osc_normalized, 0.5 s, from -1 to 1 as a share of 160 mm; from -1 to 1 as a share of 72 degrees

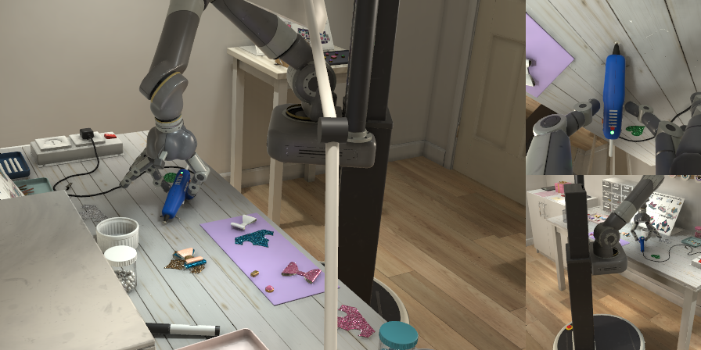R 360 361 813, -5 -27 -96, 99 -17 0, 42, tips 0 -35 175, 30 123 158, 0 31 177, -30 123 158. Base. Camera 74 1805 1478, 5 -92 -39, -100 -8 4

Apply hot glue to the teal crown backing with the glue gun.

[0.002, -0.005, -0.009, 0.000, 0.000, 0.000, 0.50, 0.000, 0.028, -0.001, 0.000, 0.000, 0.000, 0.000, -0.030, -0.001, 0.000, 0.000, 0.000, 0.000, 0.000, 0.000]
